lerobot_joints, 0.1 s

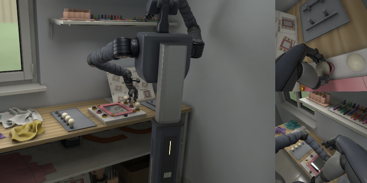R joints 104 28 -33 113 -68 97 -109, 288 -28 1459, -33 38 -87, 76 65 0, 96, tips 15 -12 123, 21 106 124, 4 106 125, -13 107 122, -28 104 102. L joints 69 23 -105 86 63 -45 18, 490 29 837, -13 21 -97, -54 81 25, 31, tips 16 -23 124, 24 -68 126, 6 -69 125, -10 -42 56, -22 -42 51. Torso joints 800. Base. Camera -1414 618 1503, 91 -30 -28, -30 -95 5
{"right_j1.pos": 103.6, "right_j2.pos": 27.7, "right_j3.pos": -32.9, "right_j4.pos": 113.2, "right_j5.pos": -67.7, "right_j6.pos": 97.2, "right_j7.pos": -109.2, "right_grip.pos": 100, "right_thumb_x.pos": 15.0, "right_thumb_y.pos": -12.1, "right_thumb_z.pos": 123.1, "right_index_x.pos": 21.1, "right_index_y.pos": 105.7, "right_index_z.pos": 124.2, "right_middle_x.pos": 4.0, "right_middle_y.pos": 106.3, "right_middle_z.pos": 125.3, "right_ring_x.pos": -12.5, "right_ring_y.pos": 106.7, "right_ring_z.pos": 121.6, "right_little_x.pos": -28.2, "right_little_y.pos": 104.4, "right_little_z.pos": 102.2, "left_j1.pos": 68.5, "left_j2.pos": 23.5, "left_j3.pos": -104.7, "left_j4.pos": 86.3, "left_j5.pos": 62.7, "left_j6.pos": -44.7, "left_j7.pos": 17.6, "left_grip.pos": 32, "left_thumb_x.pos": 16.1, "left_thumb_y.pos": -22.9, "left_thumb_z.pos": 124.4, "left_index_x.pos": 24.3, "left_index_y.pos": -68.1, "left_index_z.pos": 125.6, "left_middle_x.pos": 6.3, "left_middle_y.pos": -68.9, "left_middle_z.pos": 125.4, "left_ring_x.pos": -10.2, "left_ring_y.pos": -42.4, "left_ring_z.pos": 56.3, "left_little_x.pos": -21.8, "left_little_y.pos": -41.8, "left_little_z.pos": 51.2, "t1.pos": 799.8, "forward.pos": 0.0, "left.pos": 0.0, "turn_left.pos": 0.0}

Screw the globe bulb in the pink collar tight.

{"right_j1.pos": 103.4, "right_j2.pos": 27.7, "right_j3.pos": -33.0, "right_j4.pos": 113.1, "right_j5.pos": -67.8, "right_j6.pos": 97.1, "right_j7.pos": -109.3, "right_grip.pos": 100, "right_thumb_x.pos": 14.9, "right_thumb_y.pos": -12.0, "right_thumb_z.pos": 123.1, "right_index_x.pos": 21.1, "right_index_y.pos": 105.6, "right_index_z.pos": 124.3, "right_middle_x.pos": 3.9, "right_middle_y.pos": 106.3, "right_middle_z.pos": 125.3, "right_ring_x.pos": -12.6, "right_ring_y.pos": 106.7, "right_ring_z.pos": 121.6, "right_little_x.pos": -28.2, "right_little_y.pos": 104.3, "right_little_z.pos": 102.2, "left_j1.pos": 69.7, "left_j2.pos": 22.1, "left_j3.pos": -105.5, "left_j4.pos": 81.5, "left_j5.pos": 79.8, "left_j6.pos": -42.8, "left_j7.pos": -15.9, "left_grip.pos": 16, "left_thumb_x.pos": 15.0, "left_thumb_y.pos": -34.3, "left_thumb_z.pos": 121.9, "left_index_x.pos": 23.2, "left_index_y.pos": -62.0, "left_index_z.pos": 124.1, "left_middle_x.pos": 6.3, "left_middle_y.pos": -63.8, "left_middle_z.pos": 123.9, "left_ring_x.pos": -10.5, "left_ring_y.pos": -42.1, "left_ring_z.pos": 56.4, "left_little_x.pos": -21.2, "left_little_y.pos": -41.1, "left_little_z.pos": 51.4, "t1.pos": 799.8, "forward.pos": 0.0, "left.pos": 0.0, "turn_left.pos": 0.0}
